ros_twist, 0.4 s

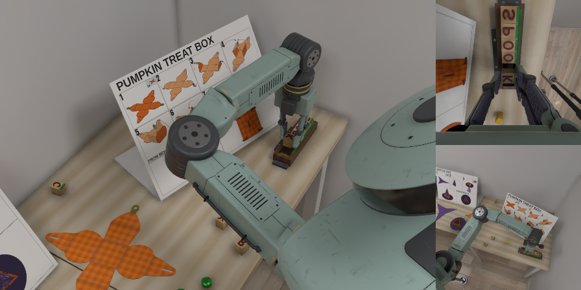R 655 -285 62, 0 0 -100, -92 -39 0, 27. Base. Camera -75 479 1021, 58 -43 -69, -59 -80 0

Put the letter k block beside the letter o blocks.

twist: {linear: {x: -0.004, y: 0.000, z: -0.014}, angular: {x: 0.00, y: 0.00, z: -0.01}}
gripper: {position: 0.022}
cmd_vel: {linear: {x: 0.000, y: 0.000}, angular: {z: 0.000}}
